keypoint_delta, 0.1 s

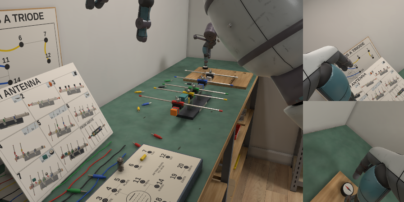R 374 435 1840, 0 100 1, 21 -1 98, 29, tips 21 24 153, 22 92 154, 9 54 93. L -71 45 606, -34 91 25, 72 42 -54, 119, tips 21 14 152, 30 -130 154, 6 -130 154. Base. Camera 498, 0 37 93, 100 0 0

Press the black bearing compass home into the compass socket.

R500520503499500496501500504t500500500i500500500m500500500 L500500501t500500500 B500500500
